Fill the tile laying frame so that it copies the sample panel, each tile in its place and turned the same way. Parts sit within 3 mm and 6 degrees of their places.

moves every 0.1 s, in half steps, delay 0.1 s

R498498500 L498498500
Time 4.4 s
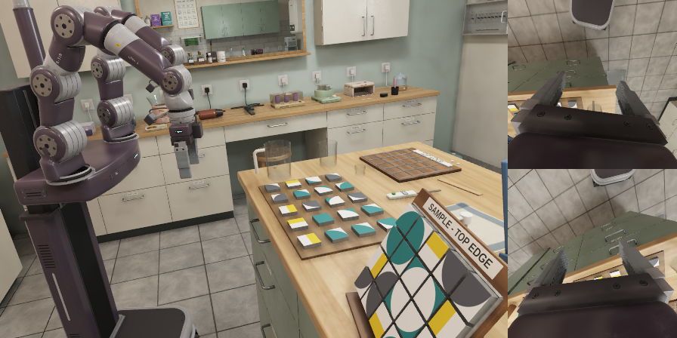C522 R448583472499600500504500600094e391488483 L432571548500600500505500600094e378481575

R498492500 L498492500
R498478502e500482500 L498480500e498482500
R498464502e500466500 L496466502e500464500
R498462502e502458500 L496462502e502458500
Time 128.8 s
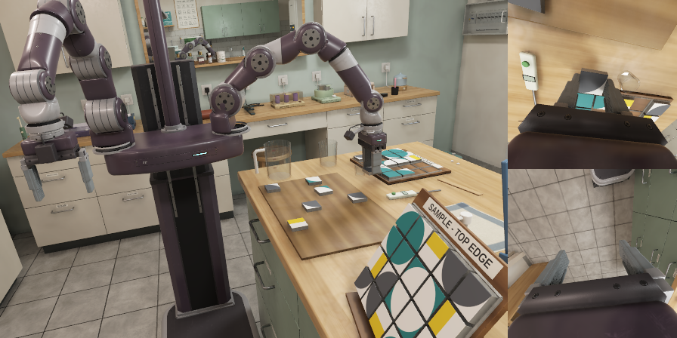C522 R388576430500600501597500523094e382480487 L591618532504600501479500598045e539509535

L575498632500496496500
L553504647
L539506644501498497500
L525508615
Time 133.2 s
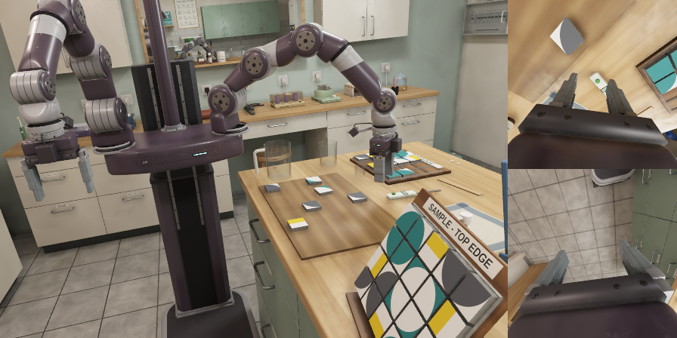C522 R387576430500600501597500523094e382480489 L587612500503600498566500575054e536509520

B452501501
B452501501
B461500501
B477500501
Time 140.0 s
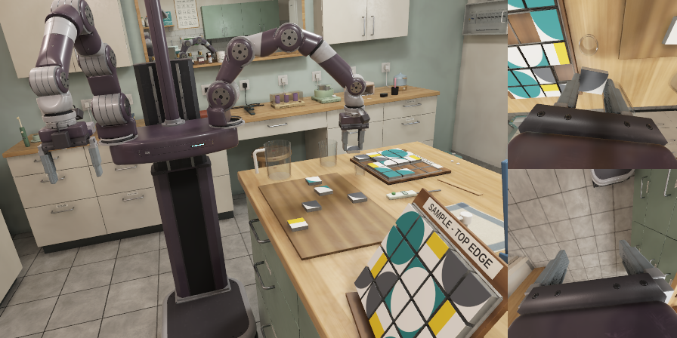C522 R383576455500600501597500523094e377480512 L582609564498600508400499498045e526508562

L572548532496468495500
L544538515499482496500
L524526506499490496500
Re500502500 L510512503e511512502
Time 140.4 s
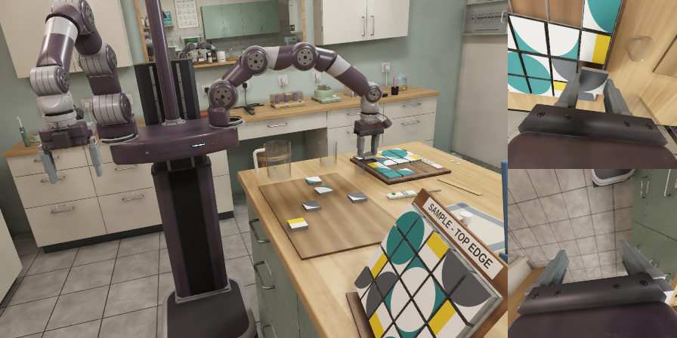C522 R383576455500600501597500523094e377480512 L596618570498600505403499477045e538524567

L503504503e507502502
Le504502500
L498500501
hold
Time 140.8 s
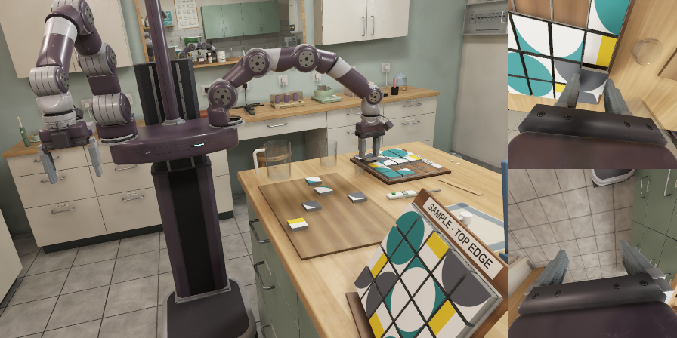C522 R382576455500600501597500523094e377481512 L597620570499600505403500476046e539525567

hold
hold
hold
hold
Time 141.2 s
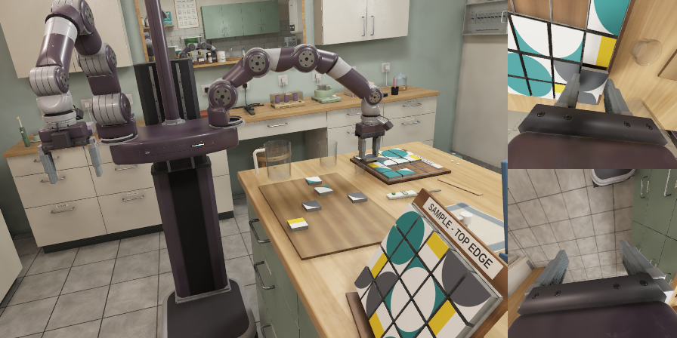C522 R383576454500600501597500523094e377481512 L596620570499600505403500476046e539525567

L498496501
hold
hold
hold
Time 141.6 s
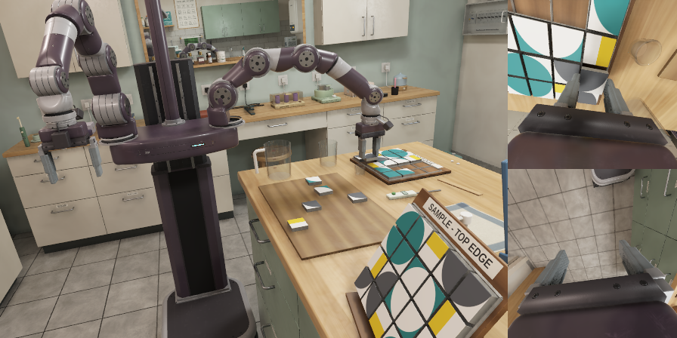C522 R383576454500600501597500523094e377481512 L596620570499600505403500476046e539525567

L499508503
L499516503
L499516503
L499506503500500500510
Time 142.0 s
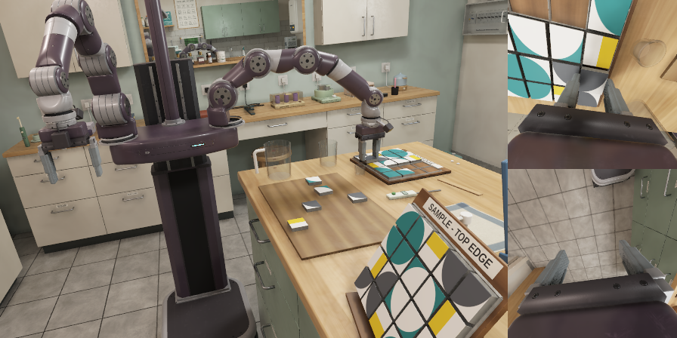C522 R383576455500600501597500523094e377481512 L597622570499600505403500476046e539527567

L498500501500500500509
hold
hold
L496496501
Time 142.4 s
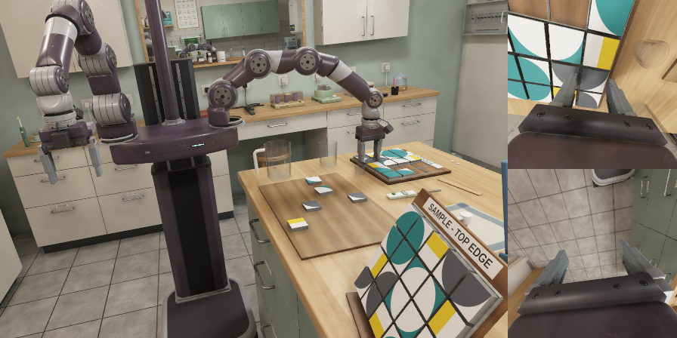C522 R382576454500600501597500523094e377481512 L597623570499600505403500476055e540528567

L496484501
L496472501502502499500
L486460497507512502500
L470456490514522503500
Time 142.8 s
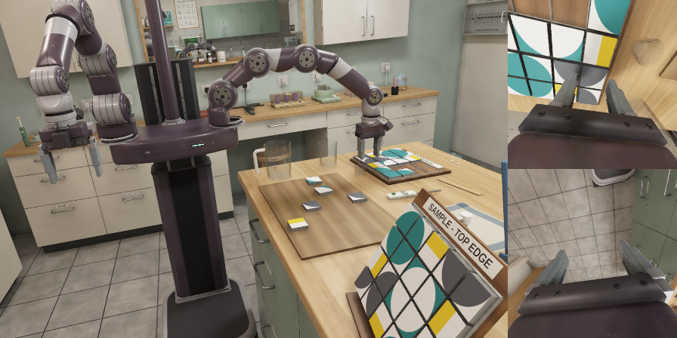C522 R383576455500600501597500523094e377481512 L597620570499600506403500477055e539526567

L456456485522534502500
L448462482529540502500
L452468482527538503500
L463474487520530501500
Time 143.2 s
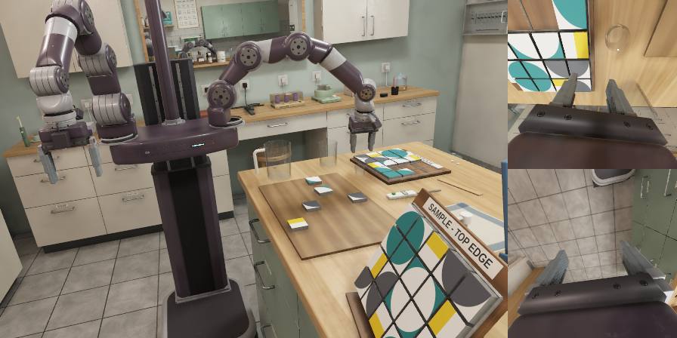C522 R382576454500600501597500523094e377481512 L589612567501598520400501498055e533515561

L478480493511518500500
L491482499
hold
hold
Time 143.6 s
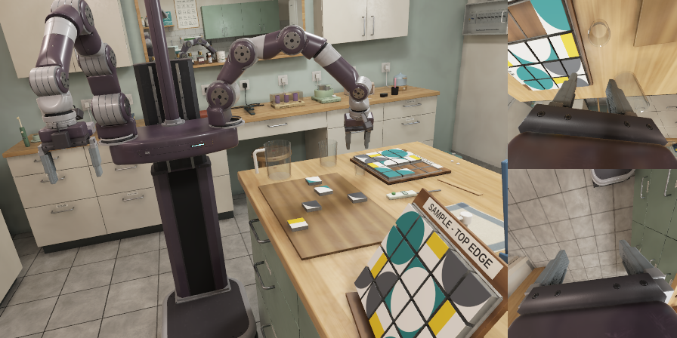C522 R383576454500600501597500523094e377481512 L584608565504596529401501513055e529510557

hold
hold
B503500500
L496496501 B513500500
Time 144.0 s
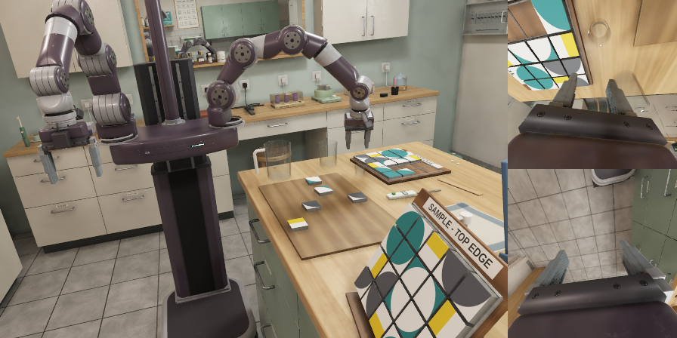C522 R383576454500600501597500523094e377481512 L584608565504596529401500513055e529510557

B527500500
B541500500
L501500487503500501500 B551500501
B558500501
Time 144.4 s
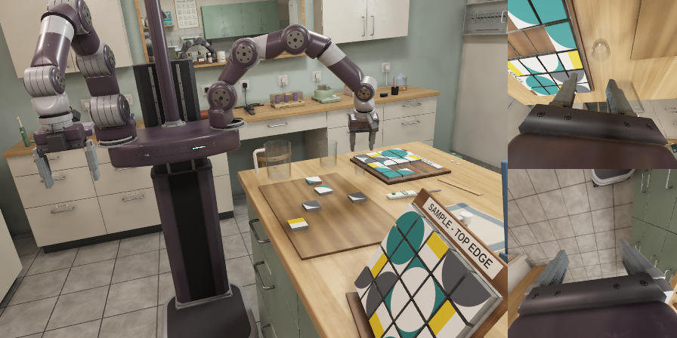C522 R385575443500600500597500523094e380481502 L587607554504596528401500512055e531510547

B560500500
B559500500
B553500500
B544500500
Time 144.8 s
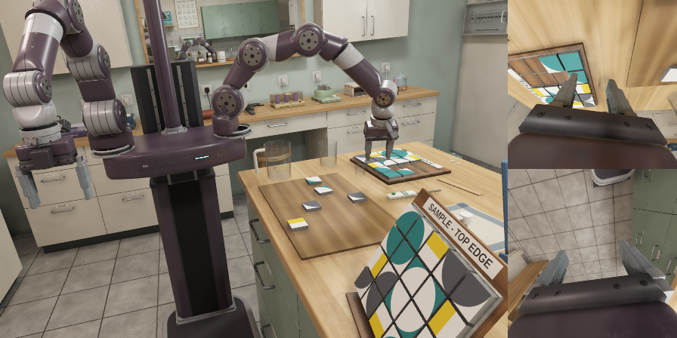C522 R391576421500600501597500523094e385481478 L592608532503596529401500512055e537510524

B531499500
B517499500
hold
hold
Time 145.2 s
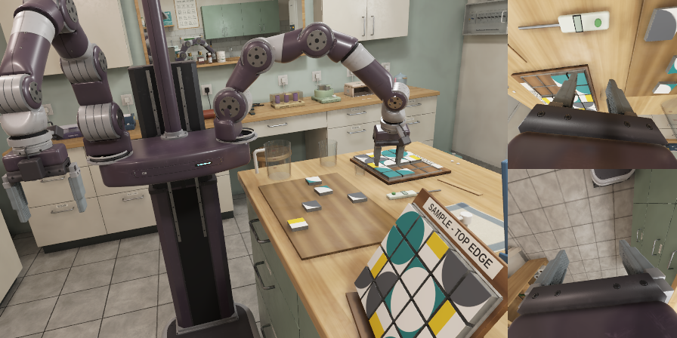C522 R393576407500600501597500523094e388480465 L595608518503596529401500512055e539510510

hold
hold
hold
hold
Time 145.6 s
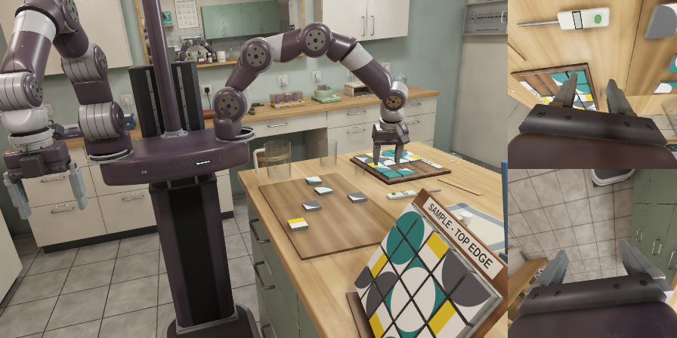C522 R393575408500600500597500523094e388481465 L595607519503596529401500512055e539510510

hold
hold
L489498500500504500500
L476500492502512499500
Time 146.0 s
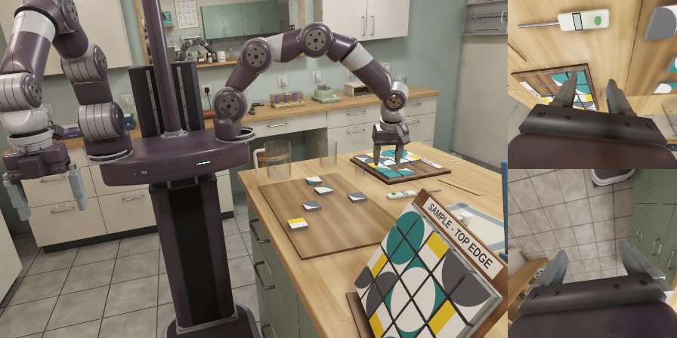C522 R393576407500600501597500523094e388481465 L595607519503596529401500513055e539510510

L446504478504530499500
L416508466506546498500
L391512456507560497500
L374514450509570496500
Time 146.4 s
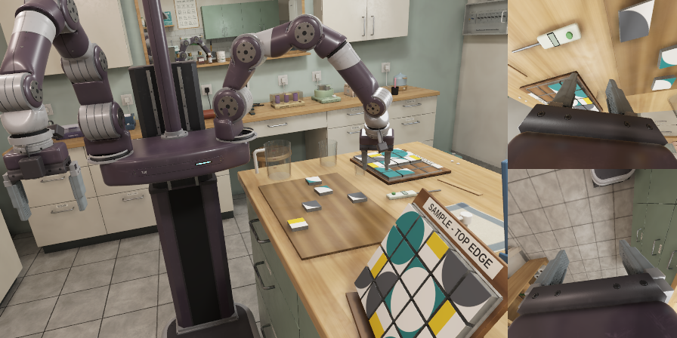C522 R393576407500600501597500523094e388481465 L582609513512594530407500537055e532504507

L367516444509574495500
L367516444507574495500
Re500498500 L370520447504572494500e396498493
L378522450504566494500e412502493
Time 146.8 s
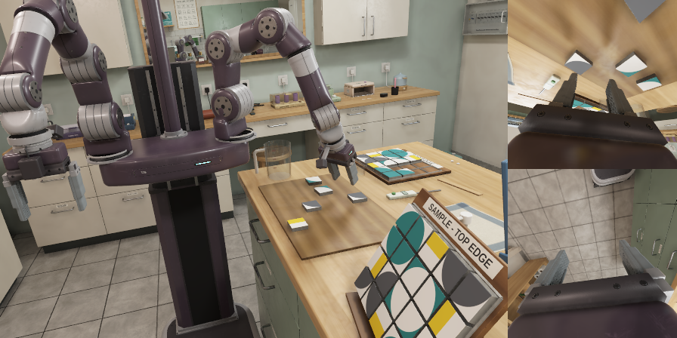C522 R393576407500600501597500523094e388481465 L556613501532591525438500579055e512499502

Re499500503 L397526456502556495500e433510493
L420526464501544497500e459510488
L446524476499532498500e480512482
L467520487500520500500
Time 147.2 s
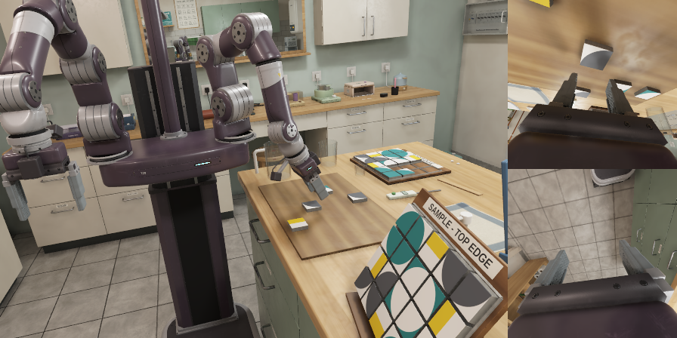C522 R393576407500600501597500523094e388481465 L535618492543589513472500596055e497501500

L484514493
L495506498
hold
hold
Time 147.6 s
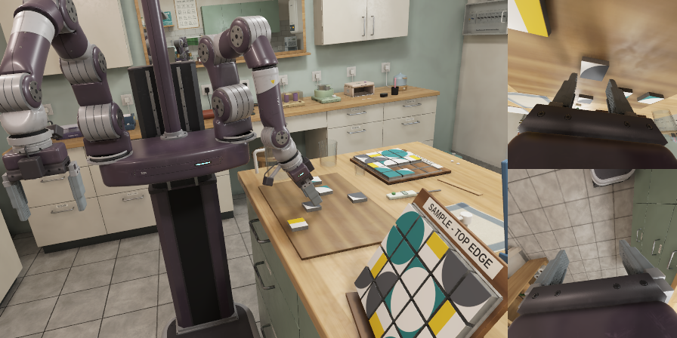C522 R393576407500600501597500523094e388480465 L533621491544589510478500598055e495503498

hold
hold
hold
L500500500
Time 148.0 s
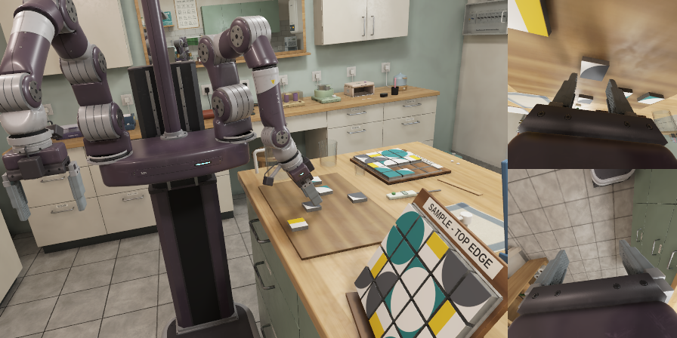C522 R393576407500600501597500523094e388480465 L533621491544589510478500597055e495503498

hold
L501500502
hold
hold
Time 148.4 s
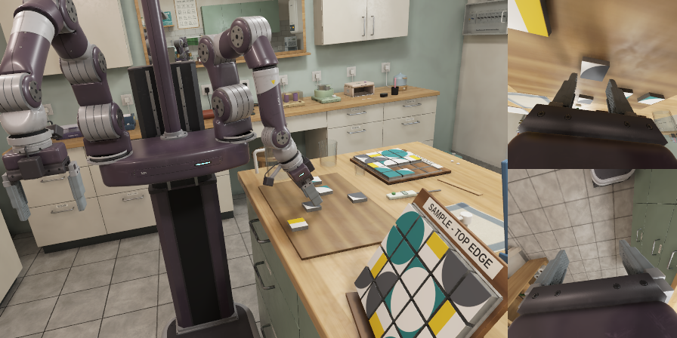C522 R393576407500600501597500523094e388480465 L533621491544589510478500597055e496503498

L498514501499502498500e509512484
L496526500
L496522500
L498508501500500500484
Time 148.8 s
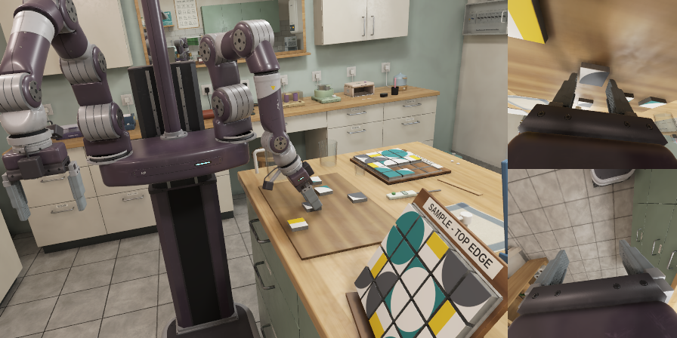C522 R393576407500600501597500523094e388480465 L532624491544589510478500598055e497505496

L499502503
hold
hold
L500498500
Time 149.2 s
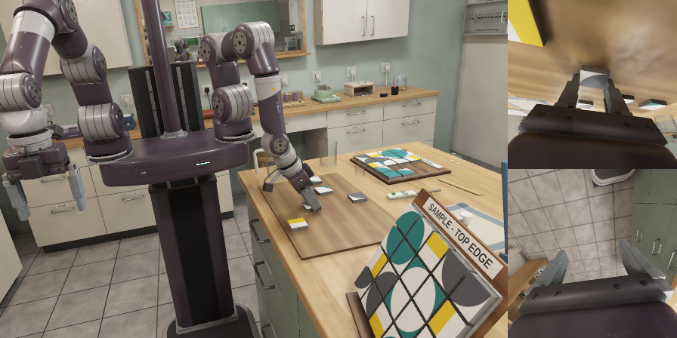C522 R393576407500600501597500523094e388480465 L532625491544589510478500598045e497506496

L500486500
L505474502
L522468507
L548470507
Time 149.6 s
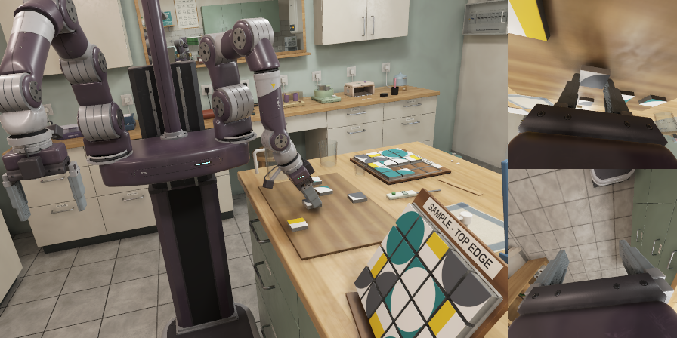C522 R393576407500600501597500523094e388480465 L533622491544589509479500598045e497504497

L590474512
L627480520e572496515
Re500502500 L650486528e591504514
L658492533499498498500e597512518
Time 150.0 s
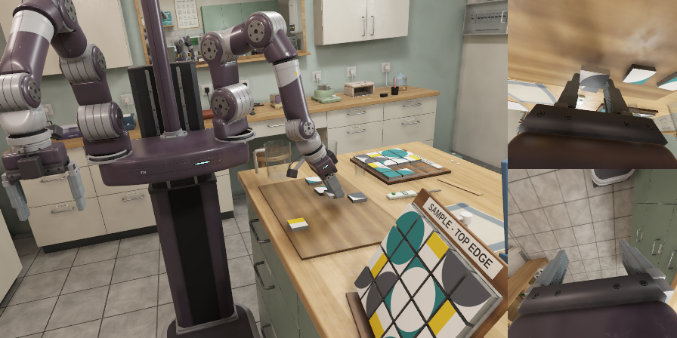C522 R393575407500600501597500523094e388480464 L554617494544589510478500598045e506501500

Re500502500 L658494542e598516522
L655492547
L648496557
L641496561
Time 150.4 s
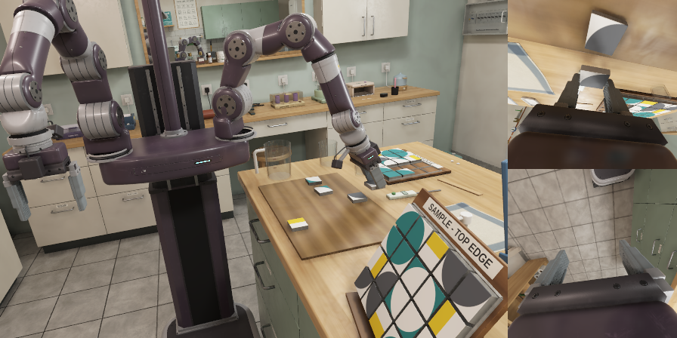C522 R393576407500600501597500523094e388480464 L586617503543590510478500597045e528503505

L622494562
L601494558501498497500
L592494557
L589496560
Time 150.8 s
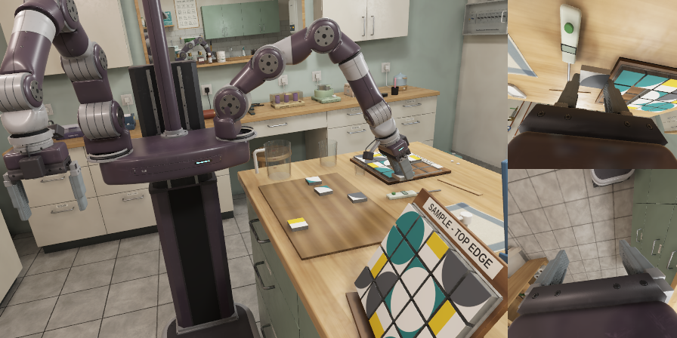C522 R394576407500600501597500523094e388480464 L610617515543590511477500597045e545507512

L589496564
L590496566
L593500574
L597506581
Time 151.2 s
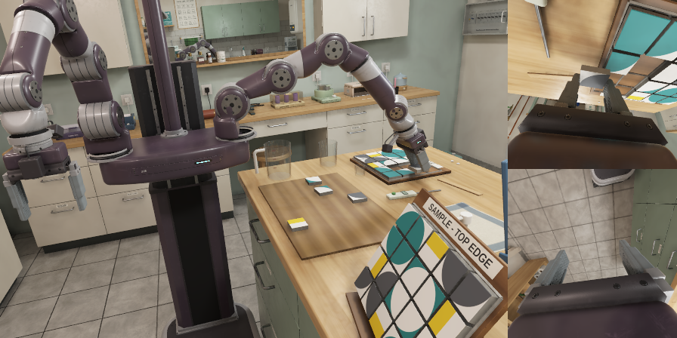C522 R393576407500600501597500523094e388480464 L629617529543590511477500597045e552517520

L580508568
L555508548
L527504526
L510500509
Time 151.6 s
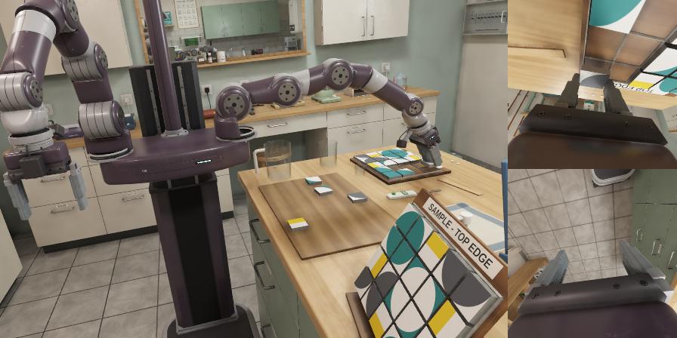C522 R394575408500600501597500523094e388480464 L644619542543590511477500597045e556536528

hold
L497500499
hold
hold
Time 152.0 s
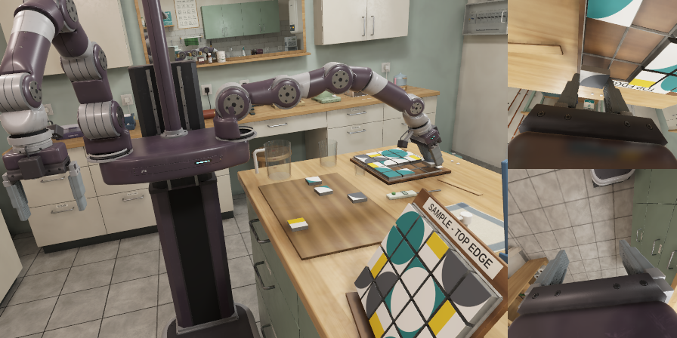C522 R393576407500600501597500523094e388480464 L645619542544589511477500597045e557539529

hold
hold
hold
hold
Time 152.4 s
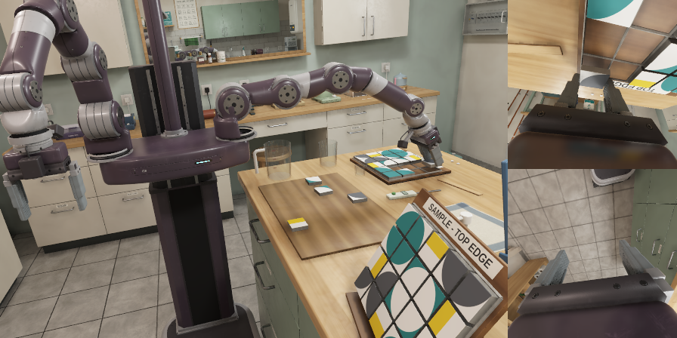C522 R393576407500600501597500523094e388480464 L645619542544589511477500597045e557539529

L496496500
hold
hold
L497496499
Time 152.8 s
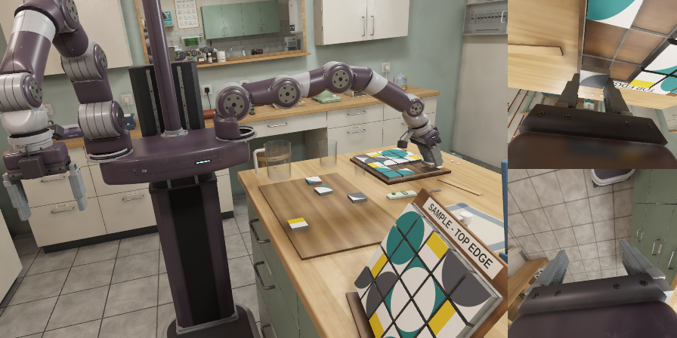C522 R393576407500600501597500523094e388480464 L645619542544589511477500597045e557539529

hold
hold
L496508501499498498500
L494520502
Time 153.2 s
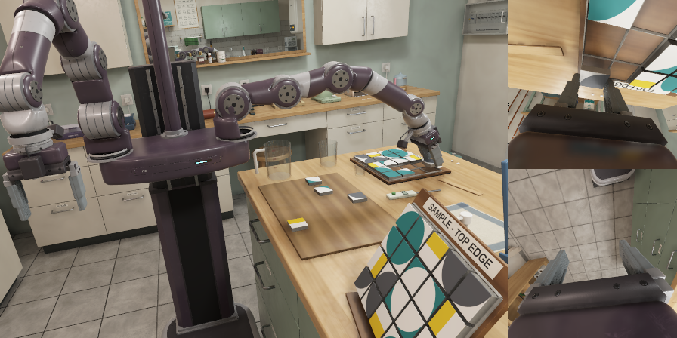C522 R393576407500600501597500523094e388480464 L645619542544589511477500597045e557539529

L494522502
L496512501500500500510
L498504501500500500509
hold
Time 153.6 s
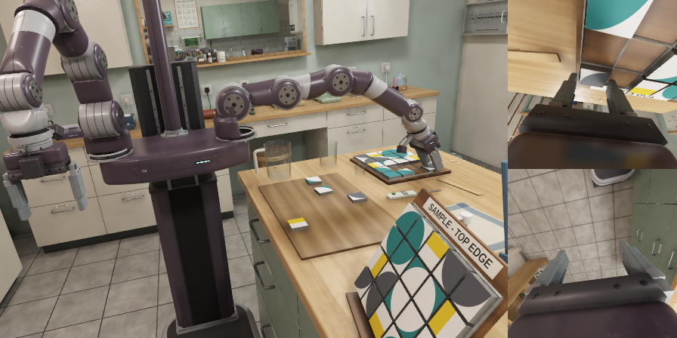C522 R393576407500600501597500523094e388480464 L644623542544589511476500597055e557541529

L496488500
L496474500
L486466491
L467470476499500503500
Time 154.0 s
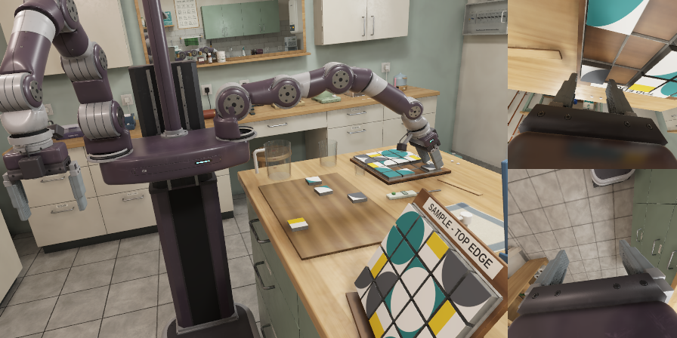C522 R393576407500600501597500523094e388480464 L644620542544589511476500597054e557539529

L437476453498500505500
L410484432498500507500
L391490416498502507500
L379494409499502509500
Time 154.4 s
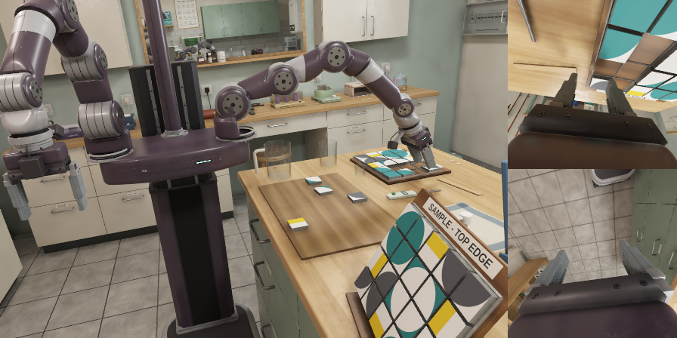C522 R393576408500600501597500523094e388480464 L630616531542590510476500597054e553522524

L375498409497500510500
L373500409497500510500
L369502411497502510500
L365502415497502510500
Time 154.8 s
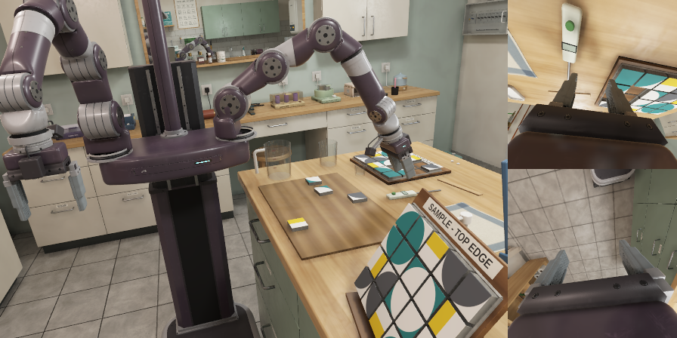C522 R393576407500600501597500523094e388480464 L605616512538592509477500597054e546507513

Re500498500 L362502418497500510500e427476449
Re500496500 L360502421497500510500e422482453
Re500498500 L359504423498502511500e423484455
Re499496498 L363502428498502511500e427482455
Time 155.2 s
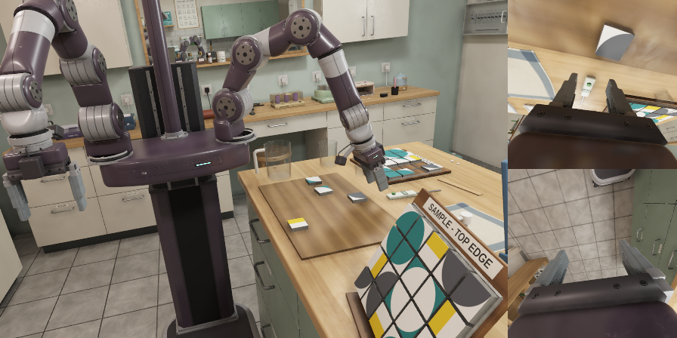C522 R393576407500600501597500523094e388480464 L578616494533594507478501597054e531501502

Re499496498 L362502431498502511500e428484457
Re499496498 L361502433497502510500e428484457
L360504436497502510500
L360508438497500510500
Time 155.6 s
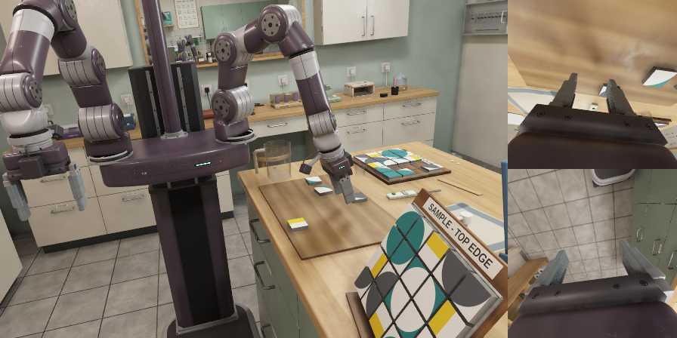C522 R393576407500600501597500523094e388479464 L554616481528596506479500598054e515498493

L368512441497500510500
L380516450497502510500
L406518461
L436518473498500507500
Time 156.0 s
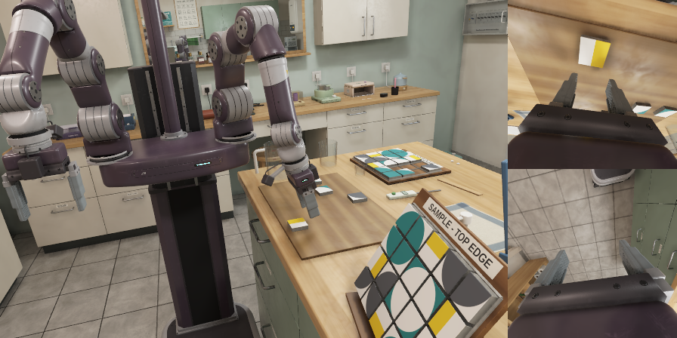C522 R393576407500600501597500523094e388479464 L524619467523597505480500598054e500498485

L465514488
L486508497
hold
L498500501
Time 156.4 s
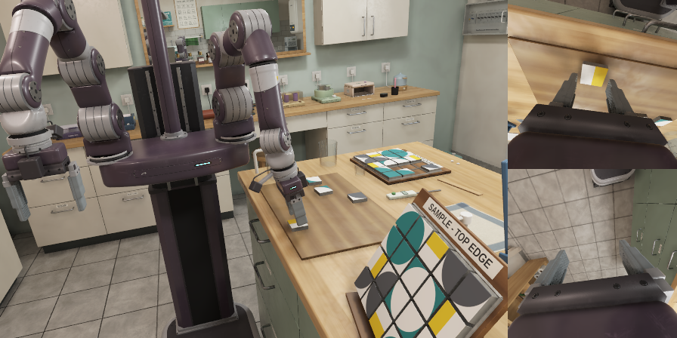C522 R393576407500600501597500523094e388479464 L518622465521598504479500598054e496500482

hold
hold
hold
hold
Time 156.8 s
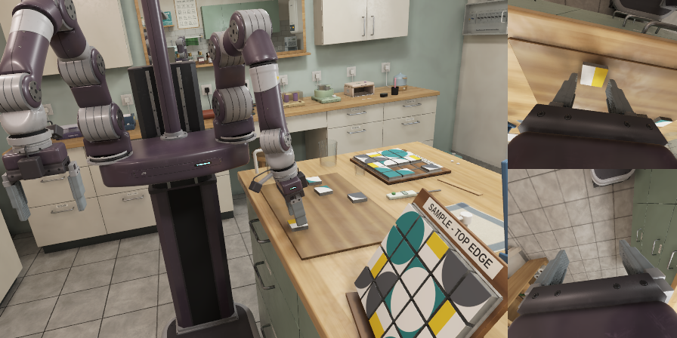C522 R393576407500600501597500523094e388479464 L518622464520598504479500598054e496500481

L501500504
hold
hold
L501498502
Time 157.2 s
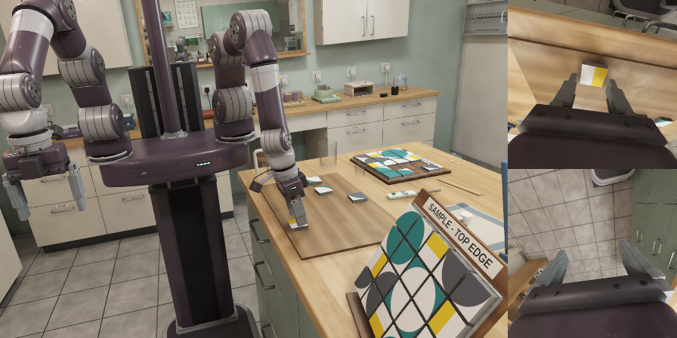C522 R393576407500600501597500523094e388479464 L518622465520598504479500598054e496500482

hold
hold
L498514501
L496526501
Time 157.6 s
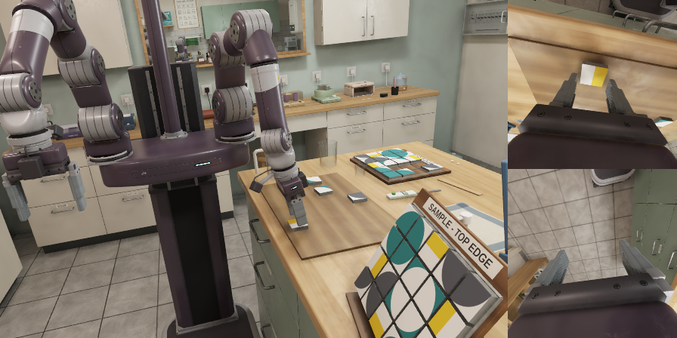C522 R393576407500600501597500523094e388479464 L518622465520598504479500598054e496500482

L496522501
L498508501500500500485
hold
hold
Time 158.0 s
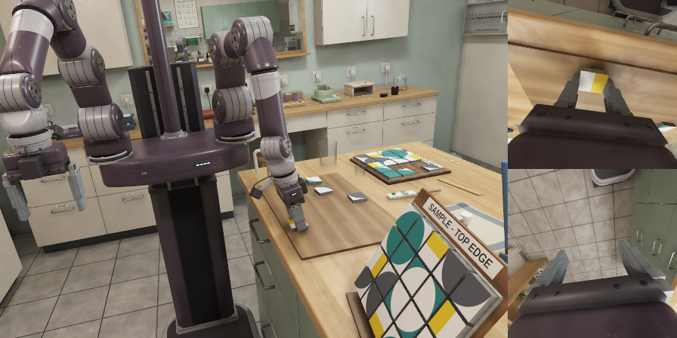C522 R393576407500600501597500523094e388479464 L518626465520598505479499598046e497504481

hold
L501496502497500499493
L501486502499500498504
L501474504500500500500
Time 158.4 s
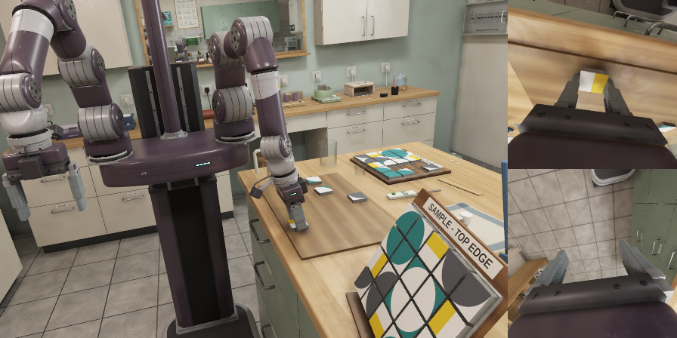C522 R393576407500600501597500523094e388479464 L518626465521598504479500598045e496504481

L518468513
L539470528
L570476548
L600480566
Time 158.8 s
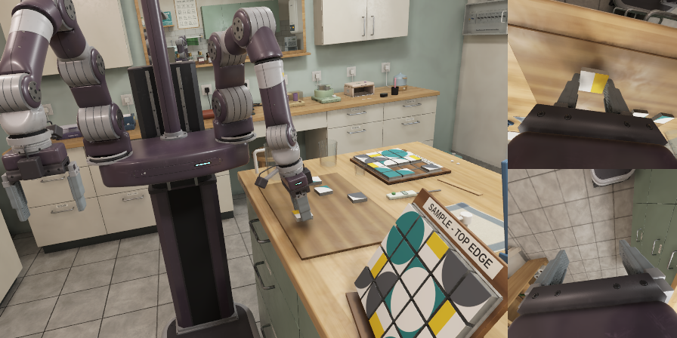C522 R393576407500600501597500523094e388479464 L523620468520598504479501598046e498498484

L619486581
L627490584501498497500
L630494587
L632494587501498497500
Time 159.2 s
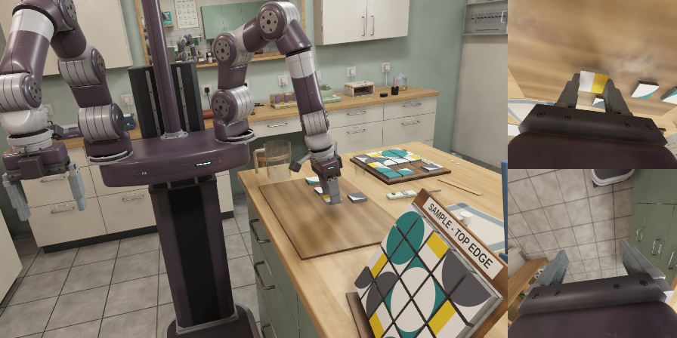C522 R393576407500600501597500523094e388479464 L548618484520598503479501598046e514496494

L629496585
L627496586
L629496585503498497500
L632496587
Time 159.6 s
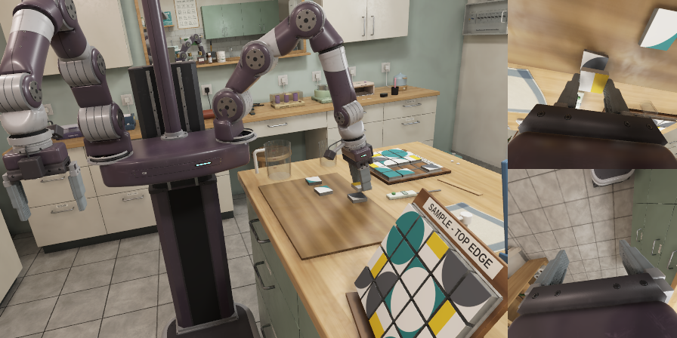C522 R393576407500600501597500523094e388479464 L571618500520598503478501598045e534497505

L634494586501498497500
L632494588
L630498587
L629500585501498497500
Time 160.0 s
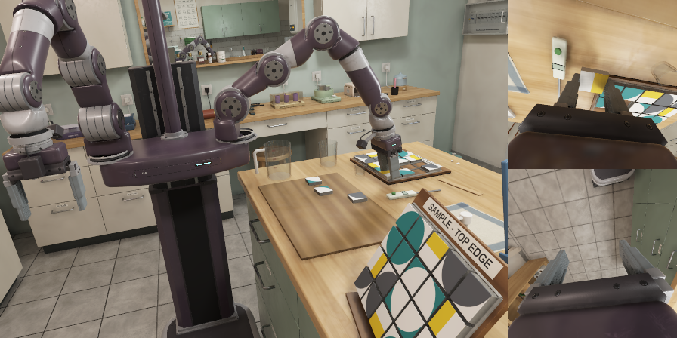C522 R393576407500600501597500523094e388479464 L601617520520598504477500597045e545506517

L621504580
L609508572
L581510555
L555508537
